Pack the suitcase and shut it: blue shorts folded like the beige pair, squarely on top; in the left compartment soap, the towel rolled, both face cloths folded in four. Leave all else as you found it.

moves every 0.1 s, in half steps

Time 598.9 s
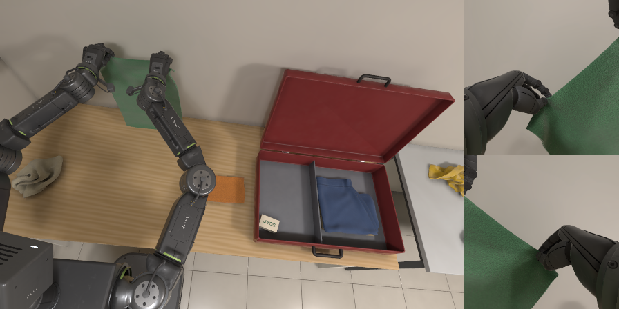C563 R454665419504568573503427568000t514541600i513553605m503551605r490545602l477547592e493676312 L408665422506568573495573432000t514458601i525454605m502452606r489459602l477457592e352670321

hold
hold
hold
hold
R499510490497500500500 L499510490497500500500
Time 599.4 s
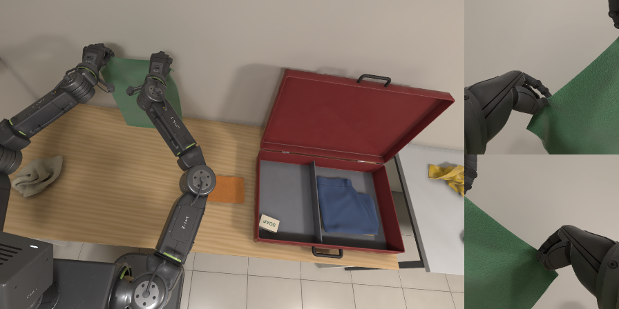C563 R454665419504568573503427568000t514541600i513553605m503551605r490545602l477547592e493676312 L408665422506568573495573432000t514458601i525454605m502452606r489459602l477457592e352670321

R499520484494500500500 L501520483494500500500
R500532476493500501500 L500532476493500501500
R500536473490500501500 L501536472491500502500
R499538466490500501500 L499540466491500502500t503479487
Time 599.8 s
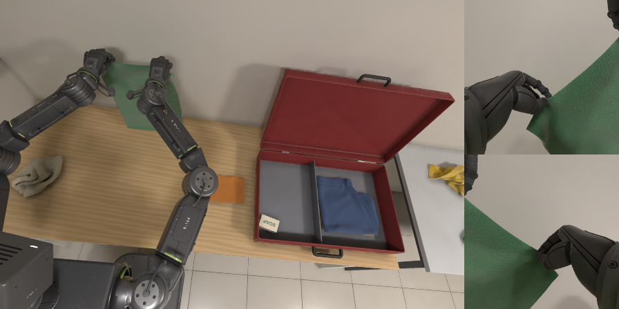C563 R454669416503571571503429571000t514541600i513553605m503551605r490545602l477547592e496678311 L408669419506571571495571430000t514458601i525454605m502452606r489459602l477457592e350672321

R499540460490500501500 L499540460490500501500
R499542455492500500500 L498542453492500500500
R498546450492500500500 L498544450492500500500
R496546449492500500500 L496546449490500501500
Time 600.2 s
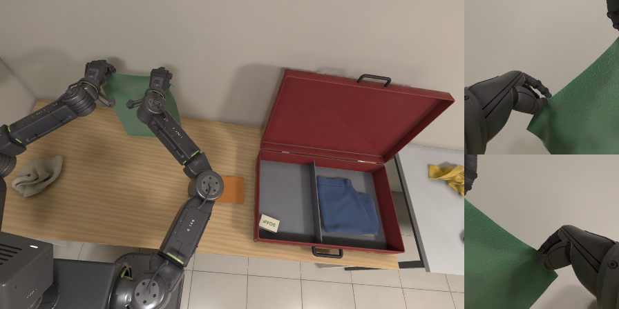C563 R453676410503574567503433574000t514541600i513553605m503551605r490545602l477547592e500682309 L408676413505574567494568427000t514458601i525454605m502452606r489459602l477457592e345675320

R497550446492500500500 L498548448490500501500e471516492
R498550445490500501500e529520484 L495552445490500501500e472516490
R497554443490500501500 L498554442490500501500e469520490
R497556440490500501500 L495556439490500501500e469520490
